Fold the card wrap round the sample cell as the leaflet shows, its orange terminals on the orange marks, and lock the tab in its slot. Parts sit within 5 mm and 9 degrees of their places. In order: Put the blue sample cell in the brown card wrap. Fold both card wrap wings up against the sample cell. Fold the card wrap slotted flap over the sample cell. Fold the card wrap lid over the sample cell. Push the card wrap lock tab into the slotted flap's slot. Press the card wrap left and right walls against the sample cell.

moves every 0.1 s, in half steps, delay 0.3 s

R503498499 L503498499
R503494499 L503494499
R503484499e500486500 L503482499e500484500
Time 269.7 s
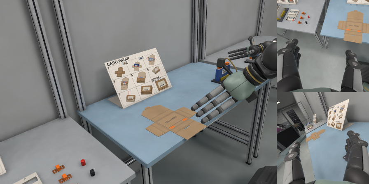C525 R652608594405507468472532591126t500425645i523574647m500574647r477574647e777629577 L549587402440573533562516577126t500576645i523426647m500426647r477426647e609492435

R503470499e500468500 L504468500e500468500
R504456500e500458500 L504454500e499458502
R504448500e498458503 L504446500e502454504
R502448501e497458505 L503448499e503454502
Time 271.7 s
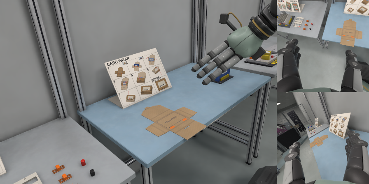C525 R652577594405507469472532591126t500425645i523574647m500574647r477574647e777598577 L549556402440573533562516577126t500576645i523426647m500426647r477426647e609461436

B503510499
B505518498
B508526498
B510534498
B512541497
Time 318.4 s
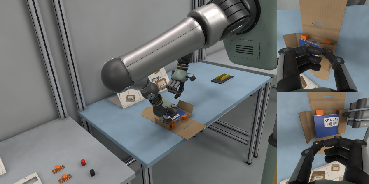C525 R540633516475594479428467439000t500500645i523511608m500511608r477511609e618544569 L526648483538586533434550445000t500499644i523489608m500488609r477489608e481552395

Rt500436497i500556525m500555525r500556525
Rt500451492i500540509m500540509r500540509
Rt500469492 Lt500502501
Ri500509499m500509499r500509499
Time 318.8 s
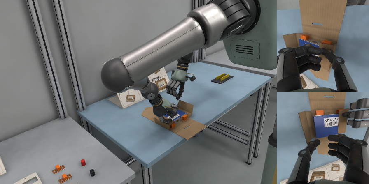C525 R540634516475595479428467439058t500465653i523540644m500541644r477541644e618544569 L526648483538586533434550445000t500500645i523489608m500488609r477489608e481552395

hold
R502500501t500500499i500499499m500499499r500499499
R500506500t500504500i500493500m500493500r500492500
R499514497t500508500i500490500m500490500r500489500
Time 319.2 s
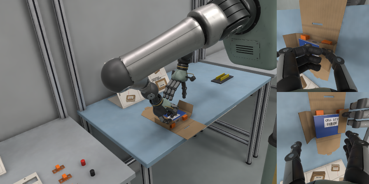C525 R540633516475595479428467439126t500426645i523572647m500572647r477572647e618544569 L526648483538586532434550445000t500500645i523489608m500488609r477489608e481552395

R499524497t500510500i500490500m500490500r500490500
R498530496t500510500i500489500m500490500r500490500
R494532494t500508500i500496500m500497500r500496500
R492528490t500507500i500496500m500497500r500496500
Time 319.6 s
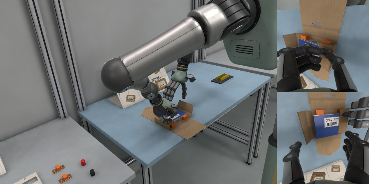C525 R539636516475595478428467439116t500431646i523564647m500564647r477563647e617546568 L526648483538586532434550445000t500500645i523489608m500488609r477489608e481552395

R486518484501500498500t500502500i500499500m500499500r500499500 Lt500501500
R480510480504500498500t500507501i500493500m500493500r500493500
R475504476505500496500t500520501i500486500m500486500r500486500
R476502478507500493500t500530500i500482500m500482500r500482500
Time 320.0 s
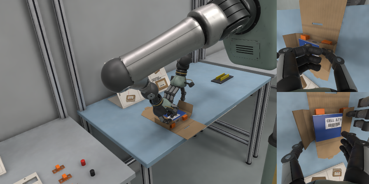C525 R537643514476595479428468439100t500440646i523557647m500558647r477557647e614550565 L526648483538586532434550444000t500500645i523489608m500488609r477489608e481552395

R476502478509500489500t500521500i500489500m500489500r500489500
R479504477510500488500t500488498i500510500m500509500r500510500
R479508477511500486500t500479497
R481510481514500483500t500478496e428486442
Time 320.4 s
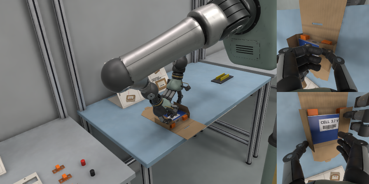C525 R532644510480597483426474438068t500458647i523543647m500543647r477542647e603550559 L526648483538587532434550444000t500500645i523489608m500488609r477489608e481552395

R485510483515500484500t500484496
R487510487514500485500t500490497m500502499
R492508490510500488500
R495504492508500491500t500499500
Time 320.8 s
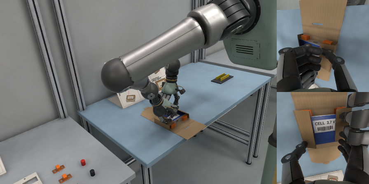C525 R528646506490599490424487436092t500444645i523553647m500553647r477553647e592548550 L526648483538586532434550444000t500500645i523489608m500488609r477489608e481552395

Rt500503501 Lt500501501
Rt500506502
Rt500508502
Rt500509502
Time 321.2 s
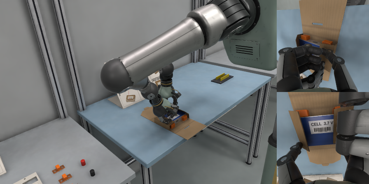C525 R525647504501600500424500435105t500433642i523555647m500555646r477554647e582547539 L526648483538586532434550444000t500500645i523489608m500488609r477489608e481552395

Rt500510502
Rt500511502
Rt500510502
Rt500509502
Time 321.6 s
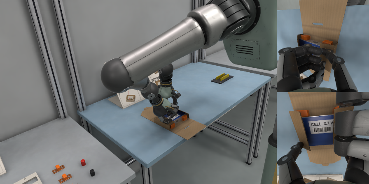C525 R525647504501600500424500436101t500437643i523555647m500555646r477554647e582547539 L526648483538586533434550445000t500500645i523489608m500488609r477489608e481552395

Rt500508501i500500499
Rt500507501
Ri500501499
Rt500504501
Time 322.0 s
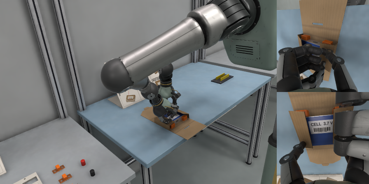C525 R525647504501600500424500435095t500443645i523555647m500555646r477554647e582547539 L526648483538586533434550445000t500500645i523489608m500488609r477489608e481552395

Ri500501500
Rt500502500
R503500499t500501500 Lr500500501
hold
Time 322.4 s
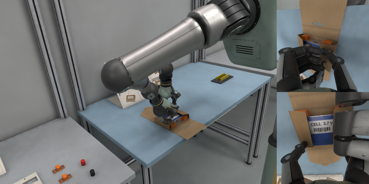C525 R525647504501600500424500435091t500447646i523555646m500555646r477554647e582547539 L526648483538586533434550445000t500500645i523489608m500488609r477489608e481552395

Rt500499500 L502498501
Ri500500501 L502494501
Rt500499500 L502490501r500501500
Rt500499500i500499501 L500484500
Rt500498499 L501482498500498500500r500500499
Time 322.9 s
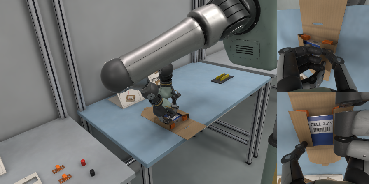C525 R525647504500600500424500435092t500446645i523556646m500555646r477554647e582547539 L526648483538586532434550445000t500500645i523489608m500488609r477489609e481552395

L504482491r500500499
L507484471501500498500t500500499
Rt500498500 L514490442502500497500
Ri500498500 L522502419503500495500
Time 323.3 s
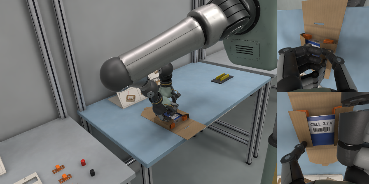C525 R525647504500600499424500435093t500445645i523556647m500555646r477554647e582547539 L525645483538586533434550444000t500501646i523489608m500488609r477489608e481550394

L531514408
L534524410503500499500
L536534411
L532540428
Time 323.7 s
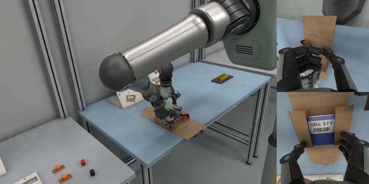C525 R525647504500600500424500435095t500443645i523556647m500555646r477554647e582547539 L528644470540585534435553445000t500500645i523489608m500488609r477489608e483545384

Ri500498499 L526548452
Rr500501499 L520550480e500522512
L521548501
Ri500499500 L523534520
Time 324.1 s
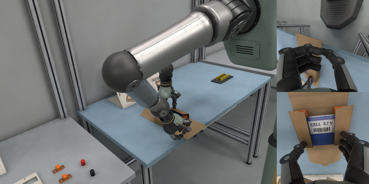C525 R525647504500600500424500436095t500443645i523555647m500555646r477554647e583547539 L535652453540585535435553445000t500500644i523489608m500488609r477489608e487541374

L530516527
Ri500500501 L526496529
Rt500501501 L521478523500500500500
Rr500500501 L510462518501500498500
